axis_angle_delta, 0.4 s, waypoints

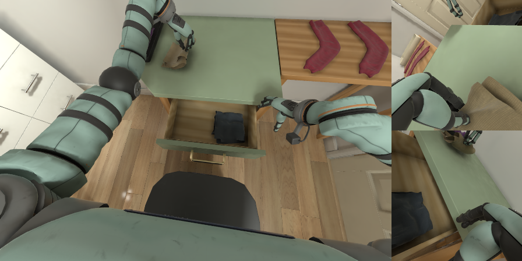R 430 -198 784, 0 0 -100, 88 47 0, 81, tips 13 -10 104, 18 88 105, 3 88 105. L 684 125 820, 14 2 -99, 10 99 4, 1, tips 11 -31 105, 17 -44 106, 3 -44 106. Base. Camera 209 9 1202, 33 8 -94, 13 -99 -4

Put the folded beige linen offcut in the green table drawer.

right position: 0.0 0.0 0.0; thumb: 0.0 0.0 0.0; index: 0.0 0.1 0.0; middle: 0.0 0.0 0.0
left position: -3.4 1.1 8.8; rotation: -0.39 0.61 0.69 5.3; gripper: 0.0; thumb: 0.3 -1.7 -0.6; index: 0.0 0.9 -0.4; middle: 0.0 0.6 -0.3
base: 0.0 0.0 0.0
